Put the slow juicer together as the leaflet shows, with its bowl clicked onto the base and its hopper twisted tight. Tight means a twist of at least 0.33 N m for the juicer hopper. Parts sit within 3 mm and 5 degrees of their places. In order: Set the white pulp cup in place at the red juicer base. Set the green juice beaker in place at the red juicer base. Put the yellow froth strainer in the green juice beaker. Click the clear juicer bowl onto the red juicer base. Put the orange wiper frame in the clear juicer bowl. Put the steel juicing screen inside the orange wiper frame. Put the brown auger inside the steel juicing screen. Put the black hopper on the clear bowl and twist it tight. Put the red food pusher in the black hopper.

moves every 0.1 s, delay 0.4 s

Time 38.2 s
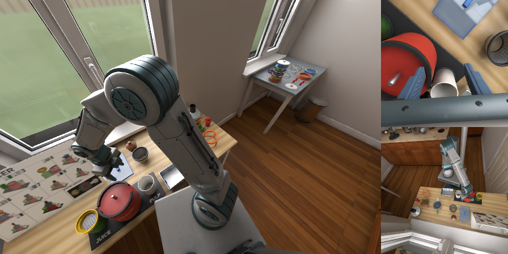C548 R418647314500600500511500599063e482529301

R534516537500502500500
R534517538500502500495
R534518537500502499500
R534519536500502499494
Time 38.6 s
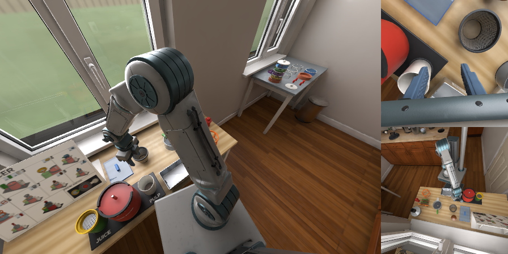C548 R432651331500600500514500599052e488528307

R534520536501502500500
R533519535501502500497
R530516530
R525514526500501500500
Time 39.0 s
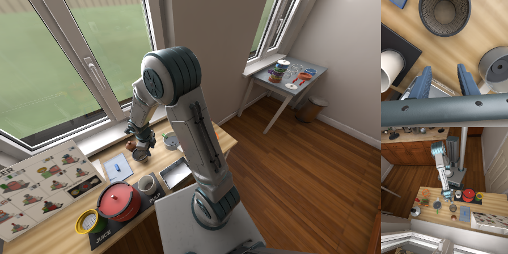C548 R447659347500600500517500599041e491530316

R518510519
R511507512500501500500
R505503505
R502501501501500500497
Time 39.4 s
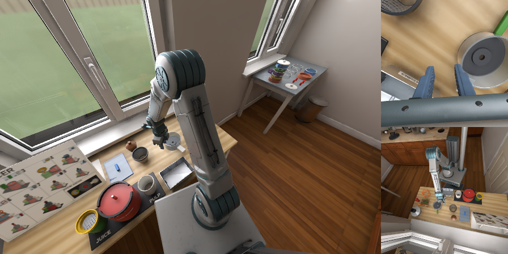C548 R461667361500600500519500598032e495535327

R501500500501500500497
hold
R499500500
hold
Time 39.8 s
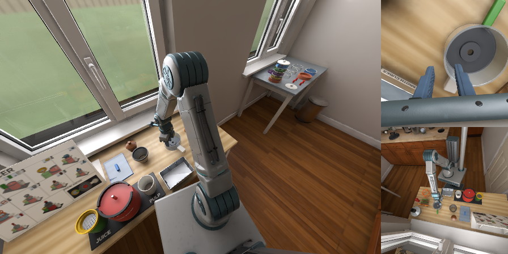C548 R466670367500600500521500598032e497537331

hold
hold
R500510500
R499521500
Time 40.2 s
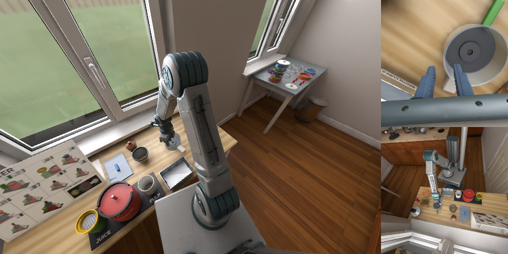C548 R466670367500600500521500598029e497537331

R499526500
R499524500
R500520500
R500516500
R500509500500500500500
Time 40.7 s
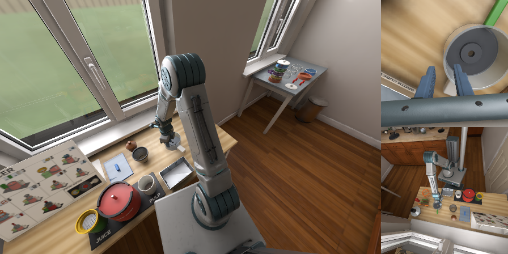C548 R466675367500600500521500598029e495539334

hold
hold
R500499500500500500471
hold
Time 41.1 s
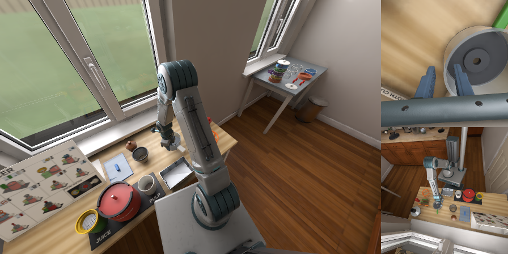C548 R466684367500600500521500598029e491545339

hold
hold
hold
hold
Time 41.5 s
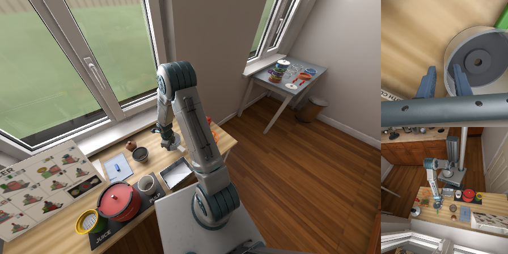C548 R466684367500600500521500598011e491546339

R500488498500497500500
R498475494500494500500
R493466482501488500500
R489464470501484499500
R486465462500481499500
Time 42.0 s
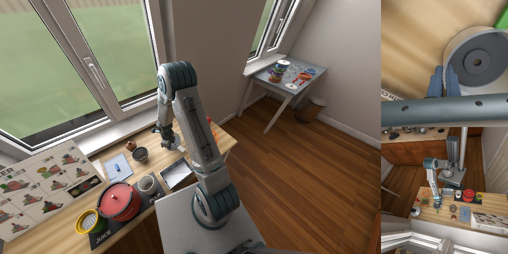C548 R466684367500600500521500598005e491546339

R485467460500480500500
R485469459500481500500
R484470457500481500500
R484471457500481500500
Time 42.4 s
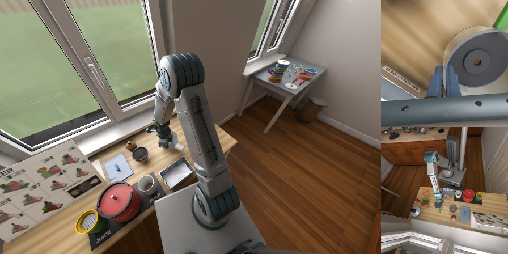C548 R463672360500600500504500600005e495536329

R484471457500481500500
R483472456500481500500
R483474456500480500500
R483475455500480500500
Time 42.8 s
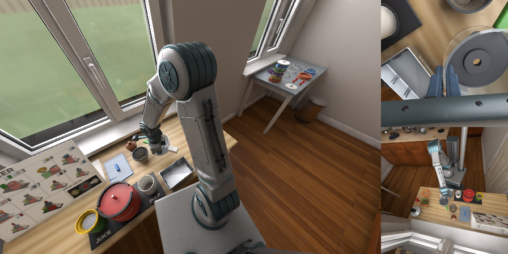C548 R457658342500600500475500597005e499527315

R483475455500481500500
R483476455500481500500
R482479454500481500500
R481484452500481501500
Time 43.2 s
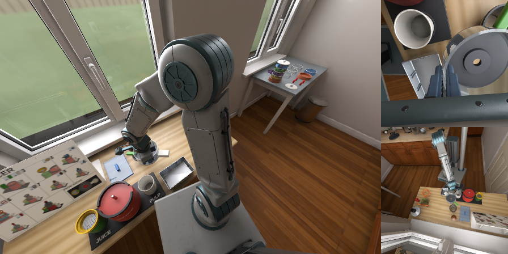C548 R450646323500600500448500585005e504522301

R481489451500481501500
R483496455500483500500
R485502461500485500500
R489505472499489500500
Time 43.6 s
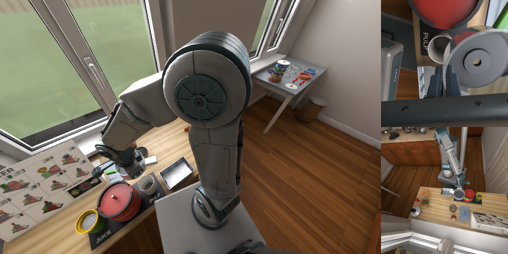C548 R442636304501600500426500567005e507519290

R493504482499493501500
R497501492500497501500
hold
hold
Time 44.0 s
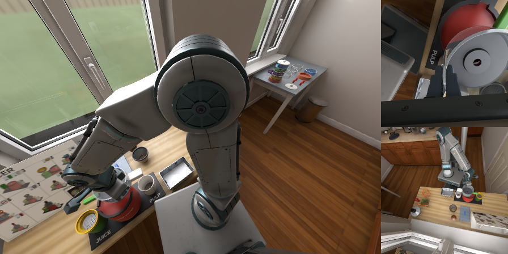C548 R435634284501600501411500545005e503520289

hold
hold
R499505501500500501500
R498512501
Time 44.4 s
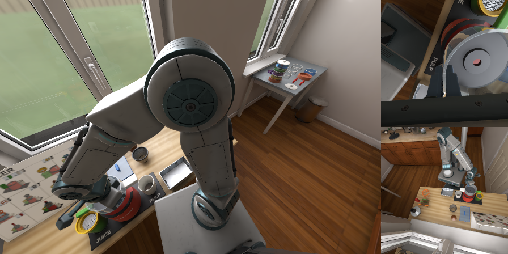C548 R433636279500600500408500539005e500521290

R498516501
R499516500
R500514500
R500511501
R500506500
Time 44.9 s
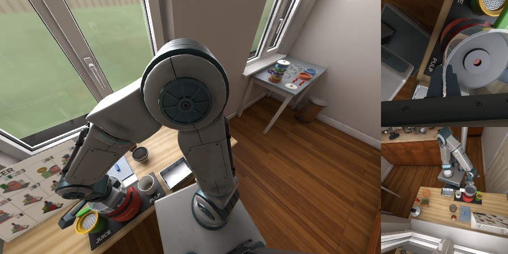C548 R433638280500600500408500539005e498521292

hold
hold
hold
hold
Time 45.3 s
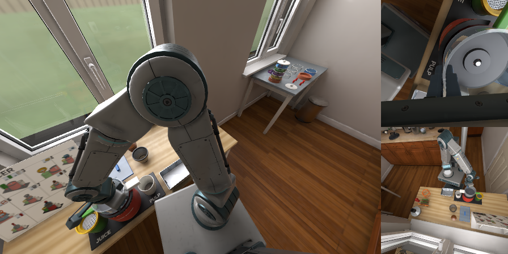C548 R433645280500600500408500539005e493523295

R500501501
R500503501
R500506500
R500507500
R500507500
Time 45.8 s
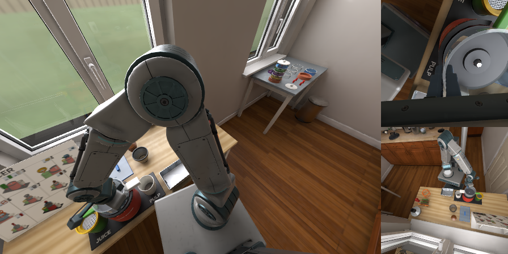C548 R433645280500600500408500539005e493523295

R500506500
R500503500
hold
hold
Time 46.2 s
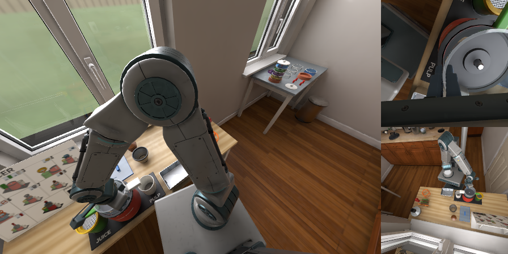C548 R433648280500600500408500539005e491524296

R500499500
hold
hold
hold
R500500500500500500516
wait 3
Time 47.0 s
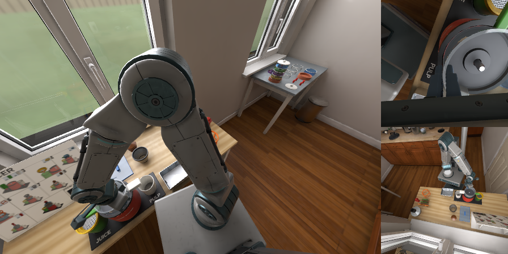C548 R433649280500600500408500539005e490525296

R500496500500500500540
R500487501500500500540
R499479501500500500540
R497477502500500500540
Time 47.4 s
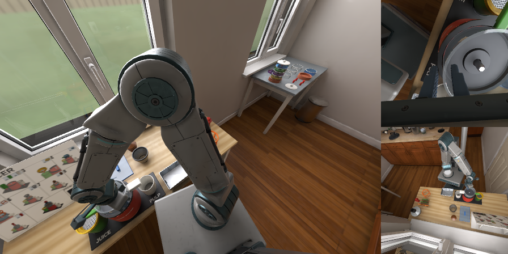C548 R433649280500600499408500539021e490525296

R489482505500500500531
R476490511
R470498514
R474505512
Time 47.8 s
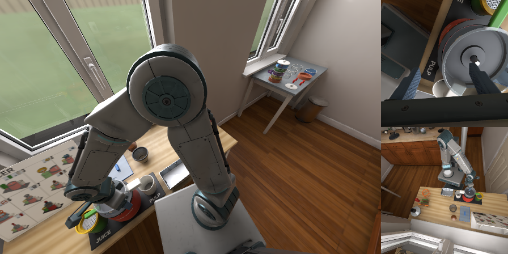C548 R432643280500600500408500540094e493523295

R483510507501500500500
R493512503
R498512501
R500512500
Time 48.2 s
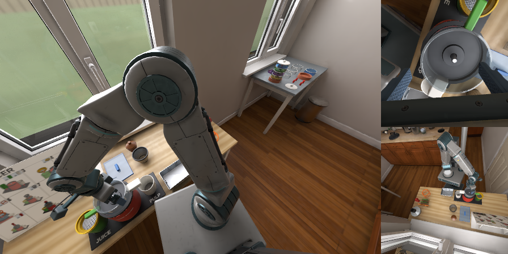C548 R423639284500600499408500539110e491525297

R500516500
hold
hold
hold
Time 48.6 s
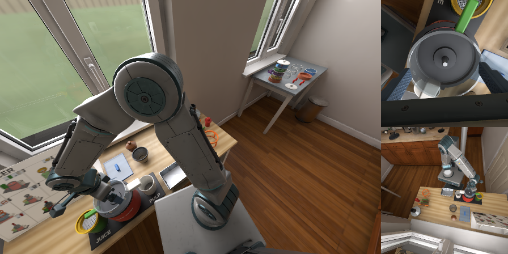C548 R419643286500600500408501539110e484528301

R500506500
R501497501
R505491507500502501500
R512486514500504501492
R521488525500507501500
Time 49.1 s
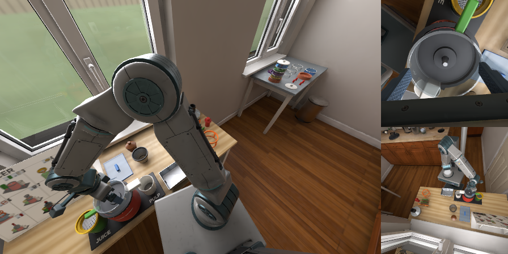C548 R419643286501600500408501539110e484528301

R529492534500509500495
R534497540500511500500
R536500540500511500494
R537504538500511500500
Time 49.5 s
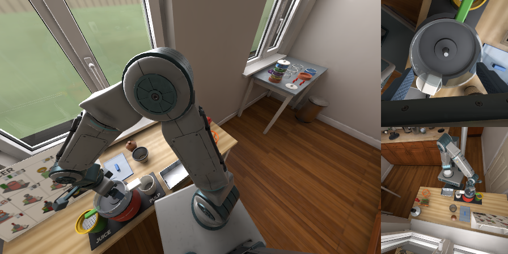C548 R423638290500600500410500543102e490525300

R538506538501511499494
R539508537501511499500
R539510536500511500495
R539511536500511500500
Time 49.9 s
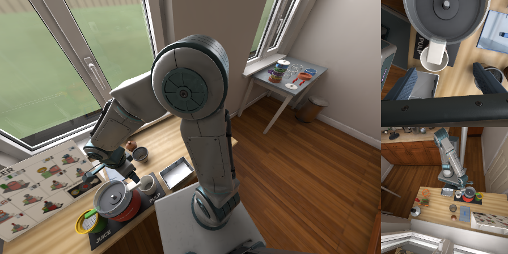C548 R437638307499600500418500557091e502521297

R538511537500511500494
R538511536500511499500
R539512536501511499494
R539512536501511500500
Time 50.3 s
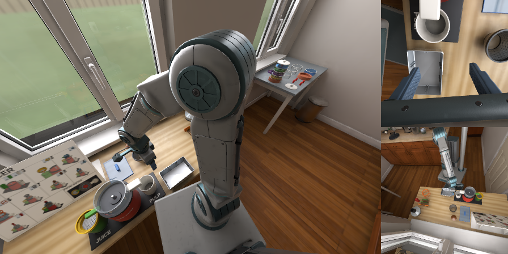C548 R454642323500600500429500570080e509520295

R539512536500511500494
R539512536500511499500
R539513536501511499495
R539513535501511500500
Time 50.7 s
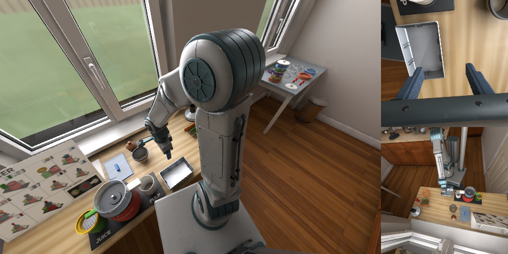C548 R471647338500600500441500581068e512520299

R539512535500511500494
R539512535500511500500
R538513535500511499494
R538513535501511499500
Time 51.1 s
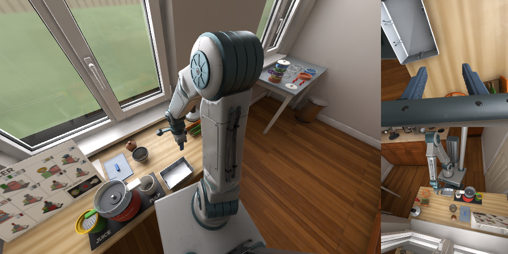C548 R487652354500600500455500590057e515522308

R539513535501511500495
R539513535501511500500
R539513535500511500494
R538512535500511500500
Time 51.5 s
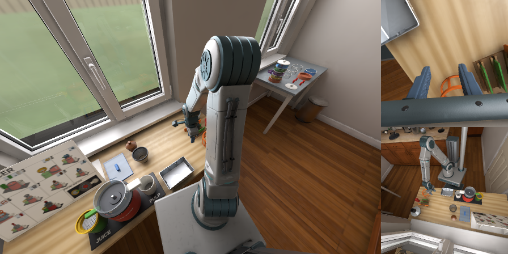C548 R504658369500600499471501596045e520526319

R538512534500511500496
R534511530501510499500
R528509525501508499500
R520506518500506500500
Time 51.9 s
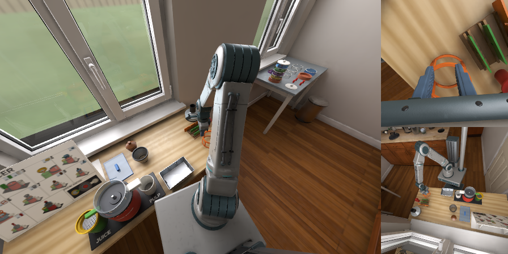C548 R520663384500600499487500599034e527533331

R512504512500504500500
R505502506
hold
R500500500
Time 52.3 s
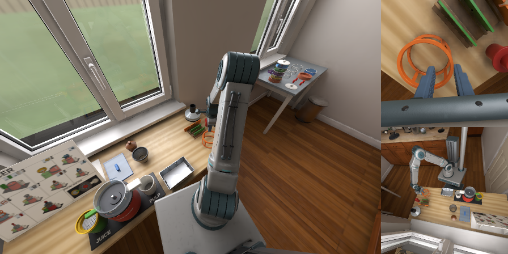C548 R534668396500600500501500600030e533540340

hold
R500501500
R500507500
R499513501
R499517501
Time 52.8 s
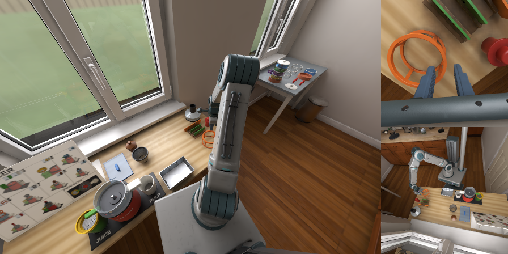C548 R536669399500600500503500600030e535542342

R499518501
R499515500
R499509500
R500504500
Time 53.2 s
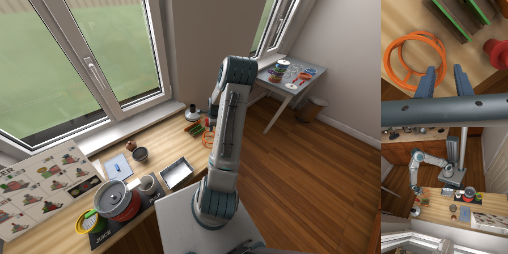C548 R536672399500600500503500600030e535544344

hold
R500500500
R500500500500500500470
hold
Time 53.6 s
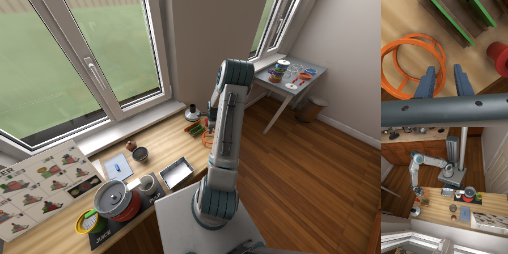C548 R536678399500600500503500600030e535547347

R500500500
hold
hold
hold
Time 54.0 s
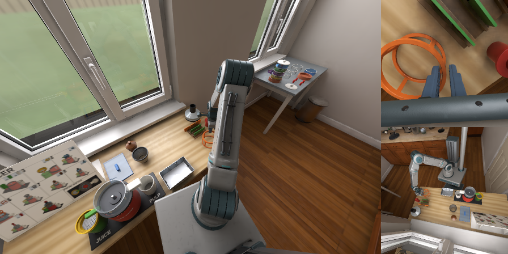C548 R536678399500600500503500600007e535548348

R498489498
R496478495
R487471485
R477471475500501500500
R470472469
R468474467500501500500
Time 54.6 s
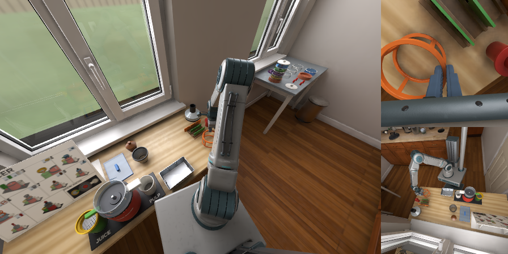C548 R535675398500600500503500600006e535546346

R466476467500502501500
R464477467
R463478467499501500500
R462478468499501500500
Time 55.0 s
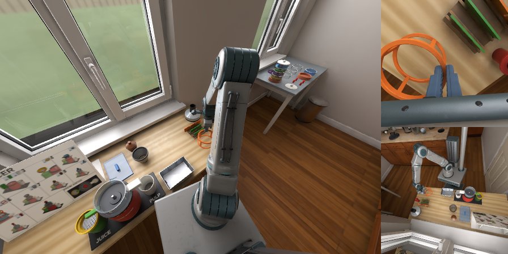C548 R525663388501600501505499600006e529536335

R462478468
R462479468499501500500
R462480468499502500500
R462480468
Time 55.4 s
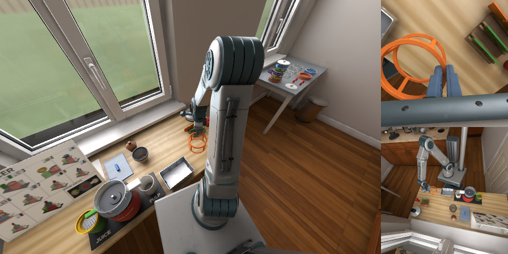C548 R510653373500600501507499600006e522527320

R462480468500501501500
R462480468
R461480468499501500500
R461480468499501500500
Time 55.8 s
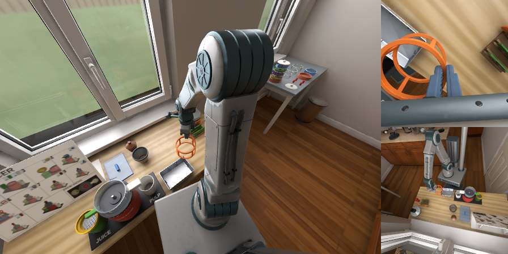C548 R493644359501600500509500600006e517521305

R461481468500501501500
R462482467500501501500
R462483467499501500500
R461483468499502500500
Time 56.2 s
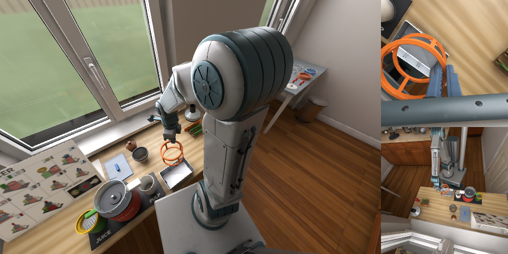C548 R477635346501600500510500599006e516519293

R460485467
R460487466500501501500
R459490466500501501500
R459493466
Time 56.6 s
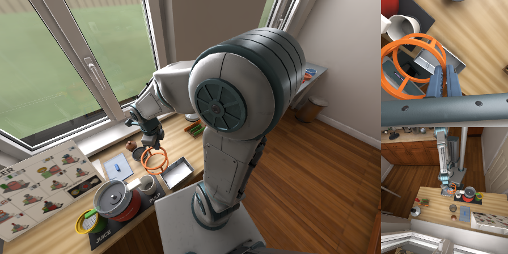C548 R460627331501600500512500599006e515518285

R459498466499501500500
R460501467
R464503471499501501500
R470505475500501501500
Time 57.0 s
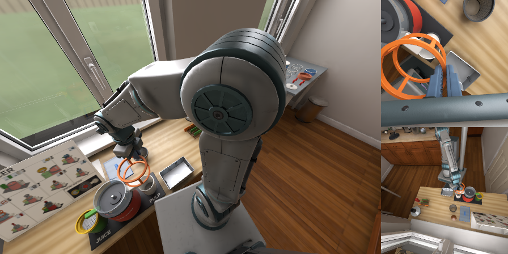C548 R443622317500600501514499599006e513518285

R480505482500501501500
R487504489
R494502495
hold
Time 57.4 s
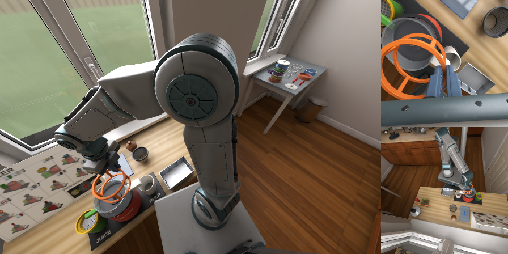C548 R427623303500600500516500599006e504520292

hold
hold
hold
hold
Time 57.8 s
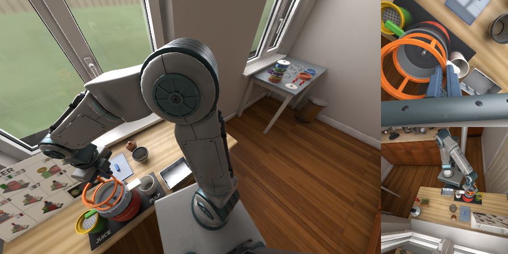C548 R422624299500600500516500599006e498522295

R499505500
R499511499500500499500
R499515499
R500515500
R500515500
R500515500
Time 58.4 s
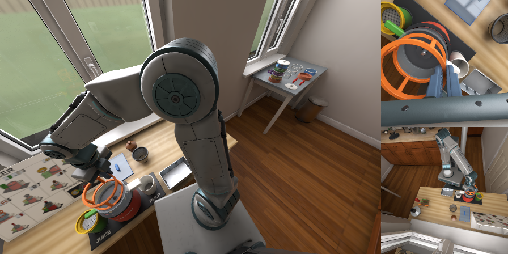C548 R421625299500600500516500599006e498522295

R500516501
R500515501
R500514500
R500513499
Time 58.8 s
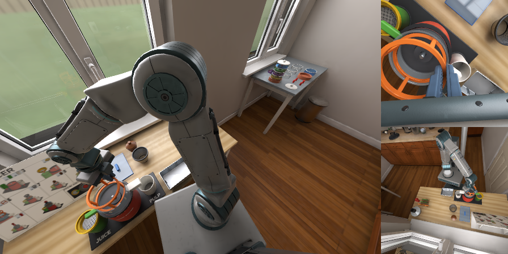C548 R421631299501600500516500599006e494524298

R500511500
R500508500
R500504500
hold
